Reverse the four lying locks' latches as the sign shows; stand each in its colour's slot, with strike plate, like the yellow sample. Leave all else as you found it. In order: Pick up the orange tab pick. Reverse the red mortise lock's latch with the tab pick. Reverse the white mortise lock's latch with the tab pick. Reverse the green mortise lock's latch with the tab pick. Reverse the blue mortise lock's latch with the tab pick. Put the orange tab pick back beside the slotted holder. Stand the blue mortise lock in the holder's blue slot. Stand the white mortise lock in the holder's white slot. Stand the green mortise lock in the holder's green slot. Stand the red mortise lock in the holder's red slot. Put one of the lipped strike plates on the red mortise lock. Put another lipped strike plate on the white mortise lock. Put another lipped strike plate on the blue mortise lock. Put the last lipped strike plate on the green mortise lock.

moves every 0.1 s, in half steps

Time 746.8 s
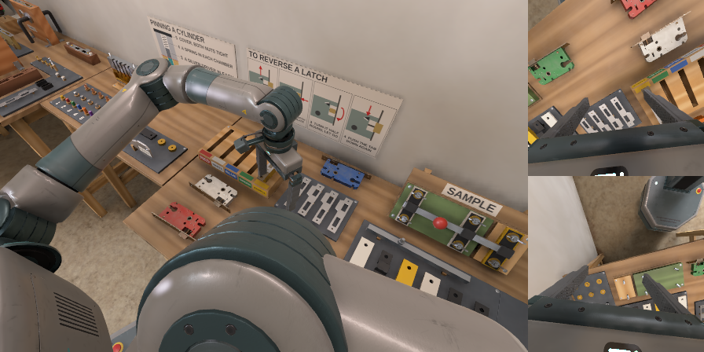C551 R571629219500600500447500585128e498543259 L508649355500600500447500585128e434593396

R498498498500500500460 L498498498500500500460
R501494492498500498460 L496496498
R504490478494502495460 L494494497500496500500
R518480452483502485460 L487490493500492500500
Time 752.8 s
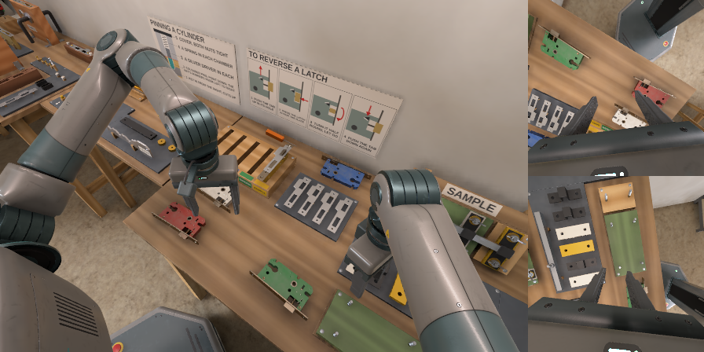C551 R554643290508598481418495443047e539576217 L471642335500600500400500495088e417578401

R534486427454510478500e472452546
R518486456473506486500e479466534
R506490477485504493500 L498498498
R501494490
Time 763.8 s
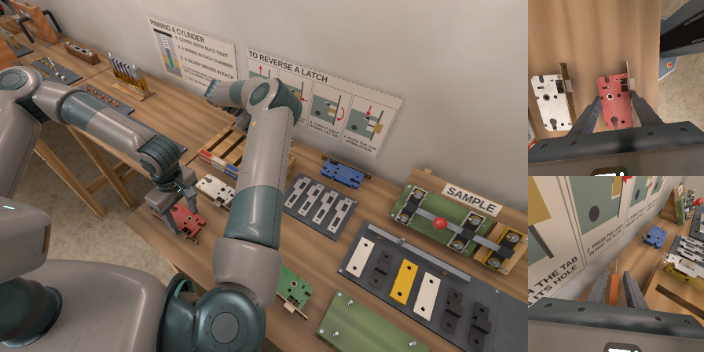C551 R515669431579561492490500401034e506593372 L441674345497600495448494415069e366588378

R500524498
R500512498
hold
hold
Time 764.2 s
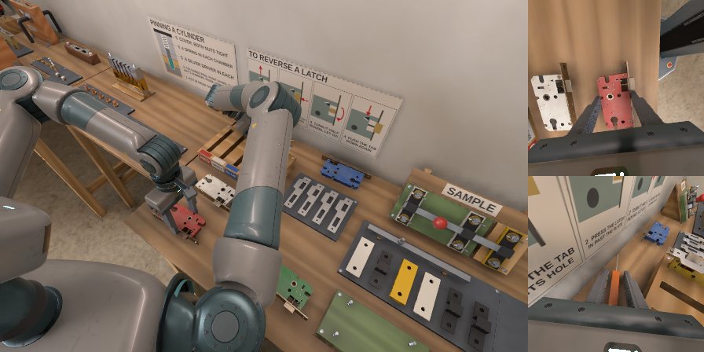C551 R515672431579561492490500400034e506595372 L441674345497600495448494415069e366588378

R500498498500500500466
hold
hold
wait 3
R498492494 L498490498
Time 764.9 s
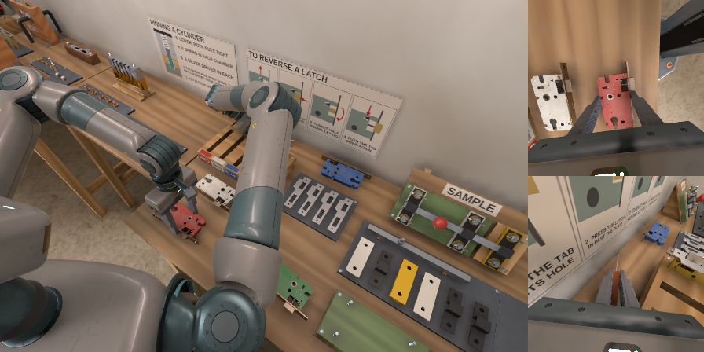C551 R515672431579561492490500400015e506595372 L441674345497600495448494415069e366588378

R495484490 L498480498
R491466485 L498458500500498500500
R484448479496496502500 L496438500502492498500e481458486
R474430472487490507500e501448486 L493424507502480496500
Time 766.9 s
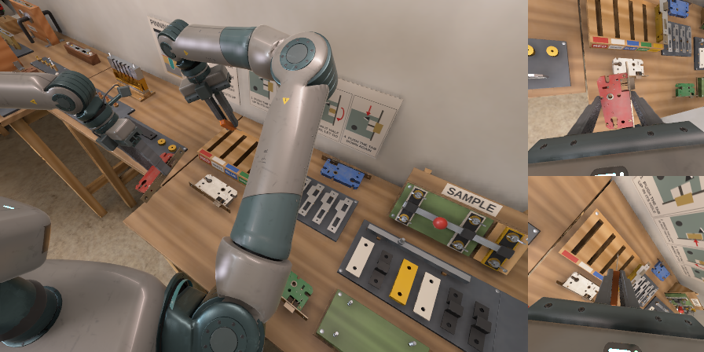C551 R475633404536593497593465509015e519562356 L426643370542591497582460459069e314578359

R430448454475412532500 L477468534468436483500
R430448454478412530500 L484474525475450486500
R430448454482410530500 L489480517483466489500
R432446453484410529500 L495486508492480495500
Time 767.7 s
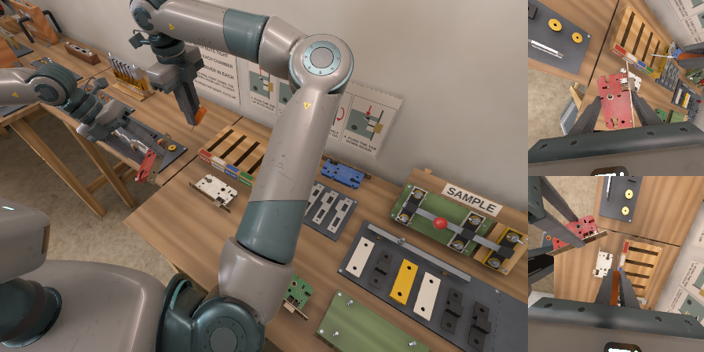C551 R454617391507600500551496586015e524563354 L422638376551586498586449496069e306580354

R432464459500422526500
R437486467502438520500
R440510475503454514500 L502496498500500498500
R446532482501472508500
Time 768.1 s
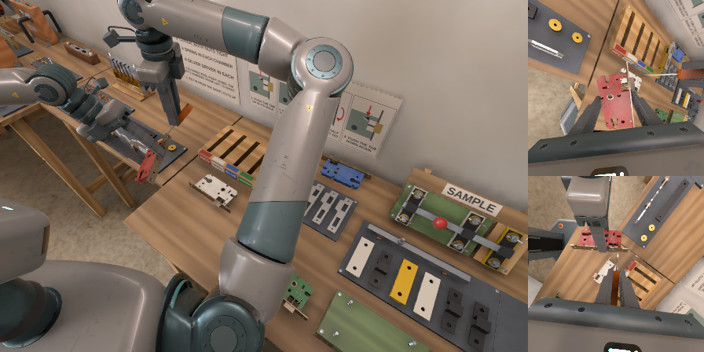C551 R443613386494600501513500599015e524565355 L422638376551586498586449496069e306580354

R453544488500486504500
R465540495
R478530496
R488516497
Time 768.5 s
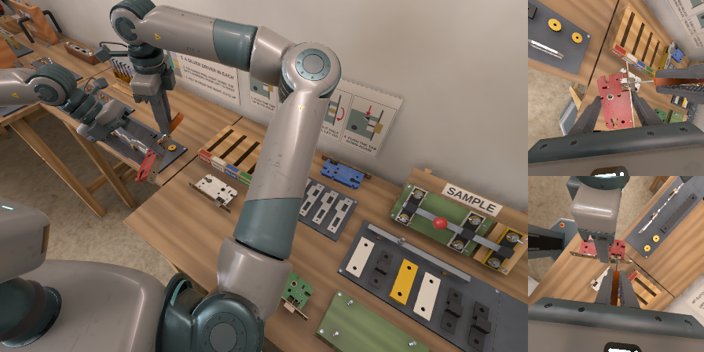C551 R436619384492600500504500600015e520568359 L422638376552585498585448496069e306580354

hold
hold
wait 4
R504500498 L504496498
hold
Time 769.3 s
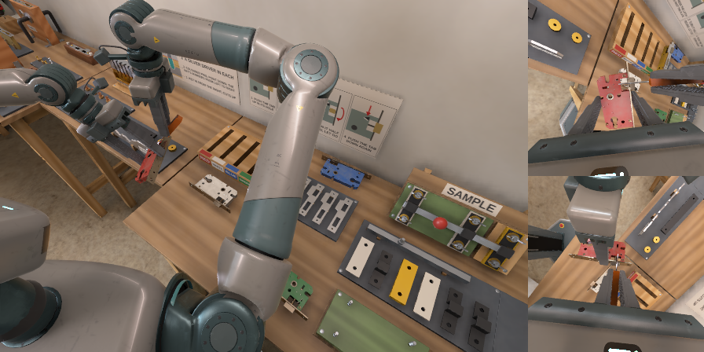C551 R434621384492600500504500600015e520569359 L422638376552585498585448496069e306580354

hold
hold
hold
R502498500
R502500502502502498500
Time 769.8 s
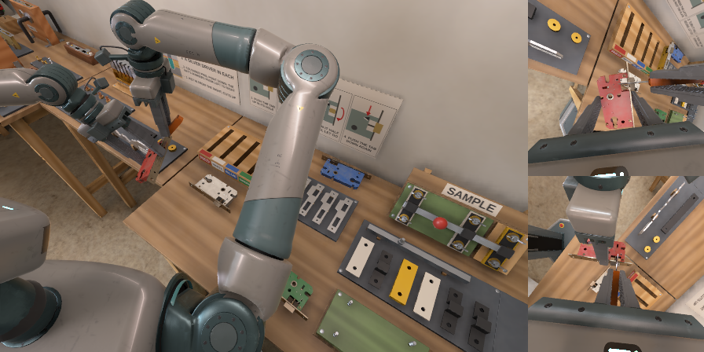C551 R435621384492600500504500600015e520569359 L423638376552585498585448496069e306580354

R502502502
R502504500
R502502502
R502500506
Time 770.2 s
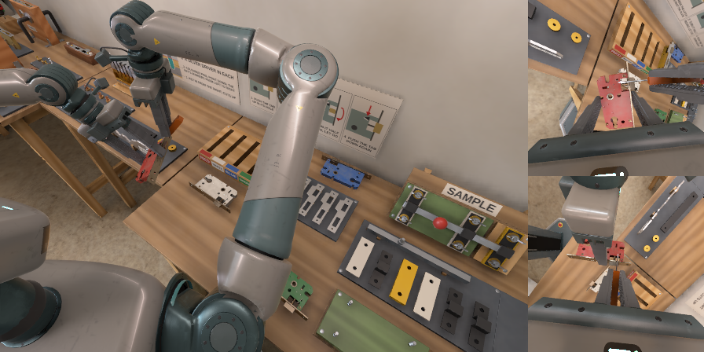C551 R435622385492600501505500600015e520569359 L423638376552585498585448496069e306580354

R503500510
R503500510500500500500
R503500510
R503498512
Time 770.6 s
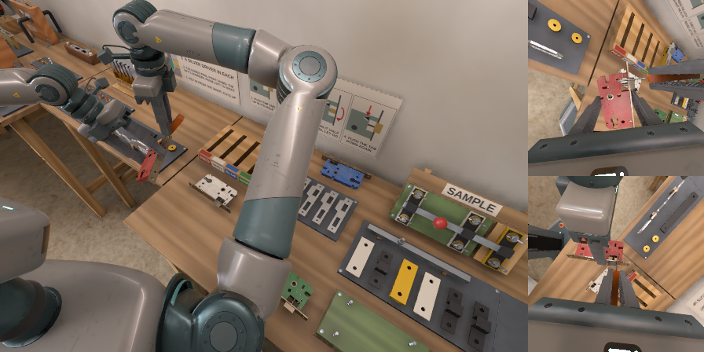C551 R435622386492600499504501600015e520570360 L423639376552585499585448496069e306580354

R503498514
R503498516
R503500518
R503500518 L499496492498502500500
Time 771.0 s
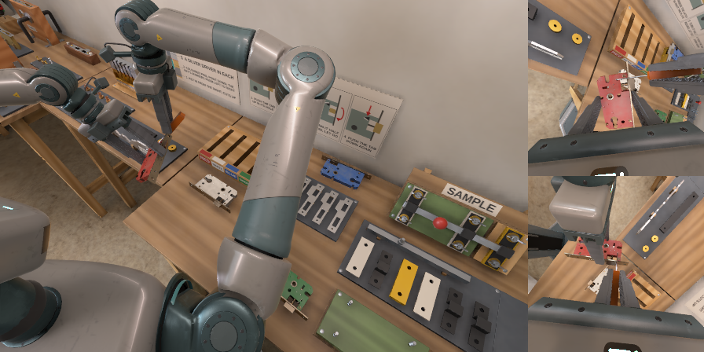C551 R435622388492600498504502600015e519570360 L423639376552585499585448497069e306580354

hold
hold
R502498500 L501496490
R501498488
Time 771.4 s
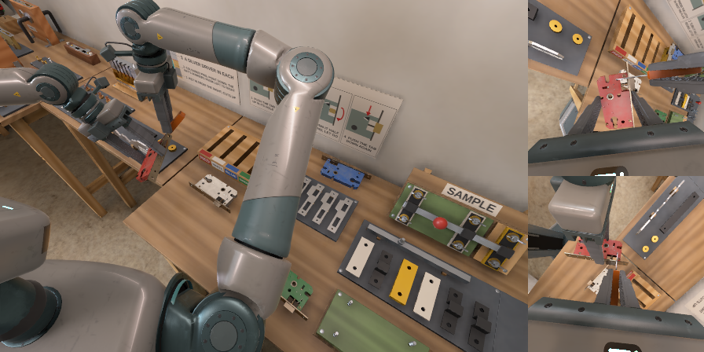C551 R435622388492600497503503600015e518571361 L422639377552586499585448497069e306580354

R501496482
R500494480
R505488484
R509482487500500504500
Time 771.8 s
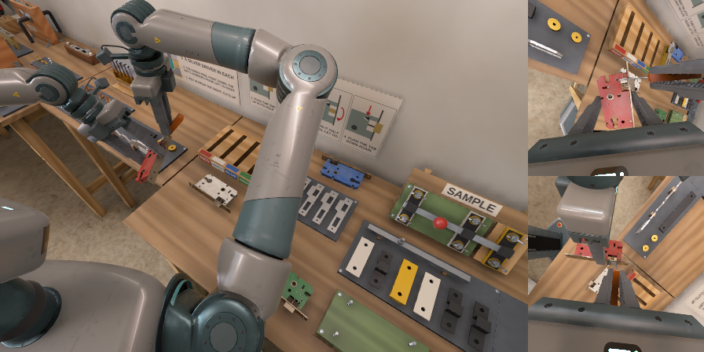C551 R435621386492600501505499600015e519569359 L423638376552586498585448496069e306580354

R519476490501500508500
R529474492501500512500
R538478493502500520500e568516478
R540486495500500528500e586532477
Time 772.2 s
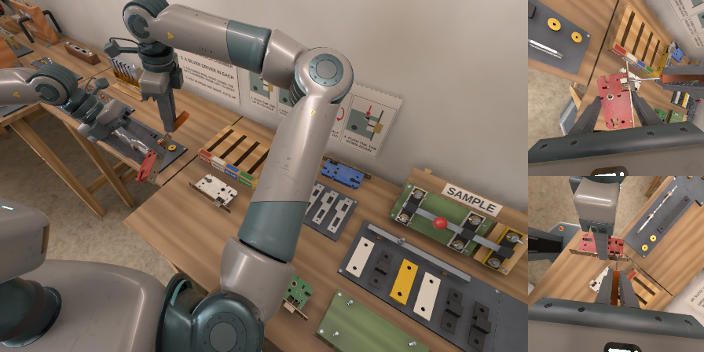C551 R439617385485599502505499600015e526569357 L422639376552585498585448496069e306580354

R542498495501500536500
R542506495501500540500
R540512495502500544500
R536518495502500546500
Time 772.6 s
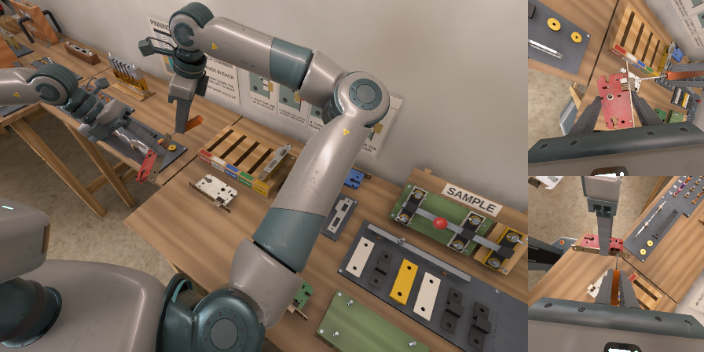C551 R445619385464593502505499600015e543578352 L423639376552586498585448496069e306580354

R528524496502500546500
R524530496502500546500
R518534497502500546500
R516536497502500544500
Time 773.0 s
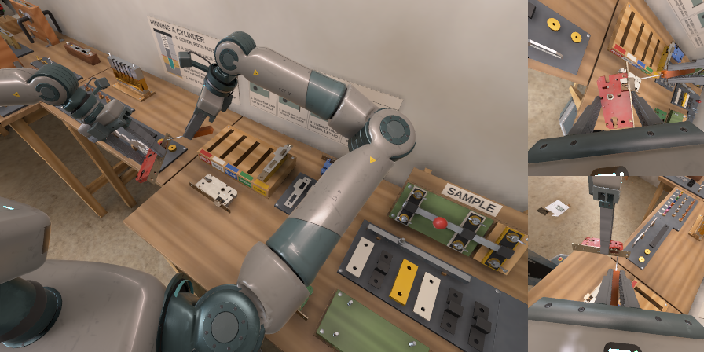C551 R449624385442581503505500600015e558593346 L423638376552586498585448496069e306580354

R512532497501500538500
R510524497502500530500
R506514498502500520500
hold
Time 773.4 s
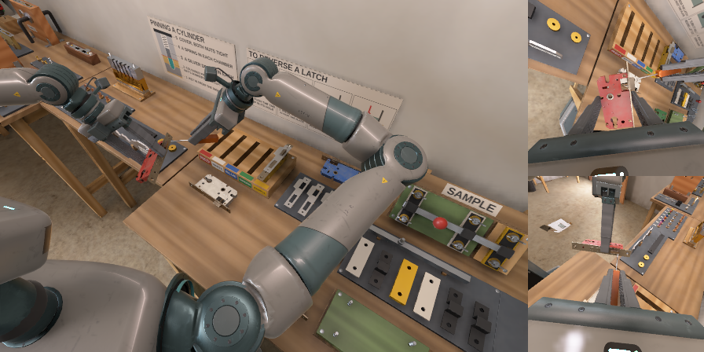C551 R451628384429571504505500600015e567605340 L423638376552586498586448496069e306580354

hold
hold
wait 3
R496500498
hold
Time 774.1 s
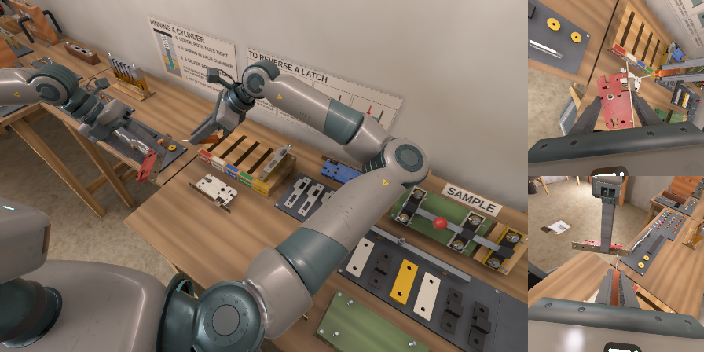C551 R451628384429570504505500600015e568606339 L423639376552586498586448496069e306580354

hold
hold
hold
R494504498500498506500
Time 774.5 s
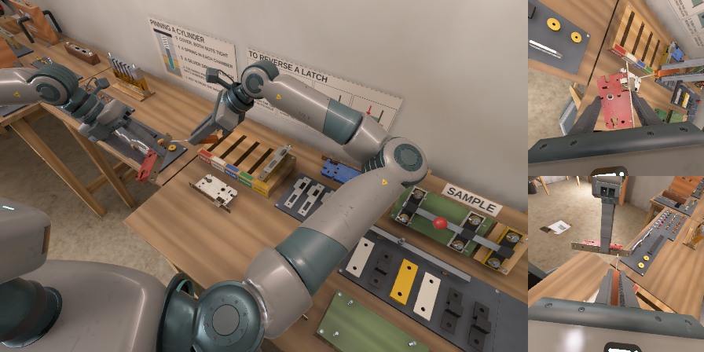C551 R450628385429570504505500600015e567606340 L423639376552586498586448496069e306580354

R490510499499498510500
R484512499499500510500
R482510499499500508500e495512506
R480508498
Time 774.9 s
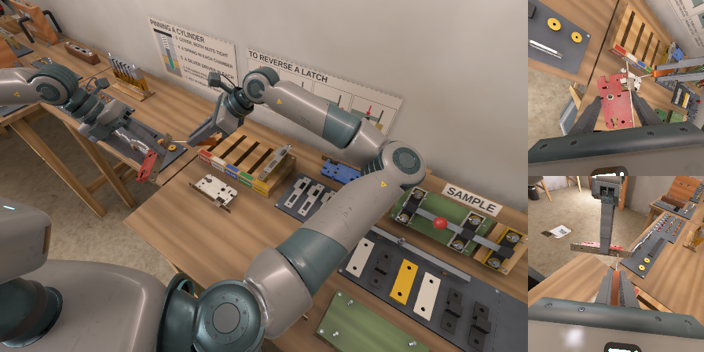C551 R449630385425566503505501600015e568609340 L423639376552586498586448497069e306580354

R476506498
R476506498
R478506498
R480506498500500502500
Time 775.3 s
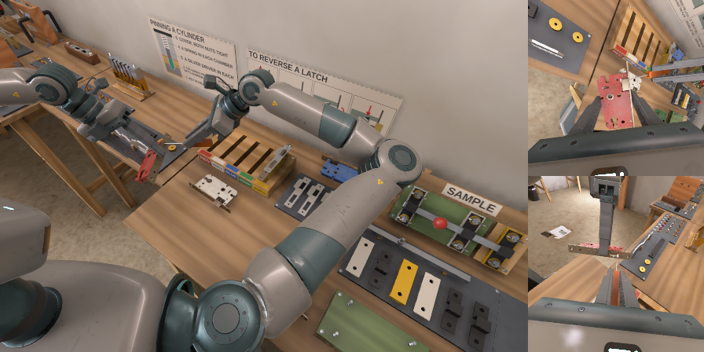C551 R446631385425566503505501600015e567609341 L422639376551586498586449497069e306580354

R480506498500500506500
R482508497501500514500
R484512497502500524500
R488514497501498534500
